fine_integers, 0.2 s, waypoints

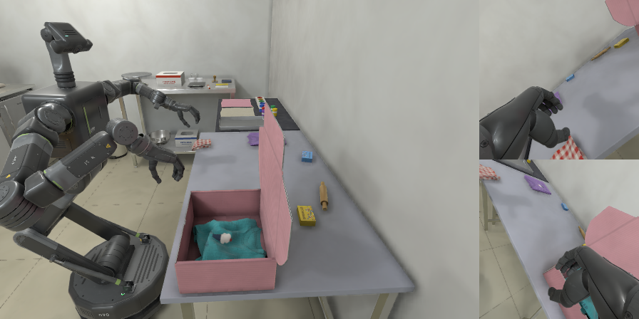R 417 -295 188, 1 0 -100, 87 49 1, 39, tips 15 20 124, 21 73 125, 4 74 125, -12 74 121, -27 76 109. L 437 290 176, 42 -6 -90, -90 13 -43, 38, tips 15 -20 124, 21 -73 125, 4 -73 125, -12 -74 121, -28 -76 109. Base. Camera 624 -1039 635, 5 89 -46, 100 -6 0
41710,-29474,18837,15792,27121,104,3864,1514,1981,12417,2082,7312,12509,383,7379,12517,-1238,7356,12146,-2713,7568,10879,43750,29008,17620,-18465,21251,-4753,3787,1501,-2035,12421,2085,-7308,12485,408,-7335,12485,-1238,-7413,12112,-2767,-7554,10942,0,0,0

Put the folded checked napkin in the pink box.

41717,-29566,18811,15799,27133,131,3830,1488,1961,12427,2078,7307,12511,378,7422,12530,-1219,7443,12198,-2711,7572,10876,43747,28917,17641,-18459,21250,-4724,3773,1495,-1968,12434,2087,-7302,12487,405,-7330,12488,-1236,-7392,12164,-2753,-7530,10949,-1121,4317,5
